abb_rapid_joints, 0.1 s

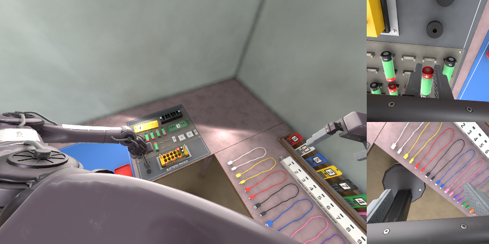R joints -19 130 25 116 -73 33 137, 418 -324 1256, 0 0 -100, 0 -100 0, 110. L joints 33 70 -84 107 -38 -43 -26, 333 345 857, 19 18 -97, -70 72 0, 17. Torso joints 907. Base. Head 20 54. Camera 123 26 1608, 54 20 -81, 34 -94 0
T_ROB_R: MoveAbsJ [-18.9,129.5,25.2,116.1,-72.6,33.2,136.8], vmax, fine, tool0;
T_ROB_R: g_MoveTo 110.0;
T_ROB_L: MoveAbsJ [33.4,69.7,-83.7,106.7,-38.5,-42.6,-26.2], vmax, fine, tool0;
T_ROB_L: g_MoveTo 16.8;
Set_torso [907.2];
Set_base [0.0,0.0,0.0];
Set_head [20.1,54.4];

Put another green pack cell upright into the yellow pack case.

T_ROB_L: MoveAbsJ [34.5,75.7,-80.0,114.4,-42.7,-39.4,-18.7], vmax, fine, tool0;
T_ROB_L: g_MoveTo 10.3;
Set_base [0.1,-0.1,0.0];
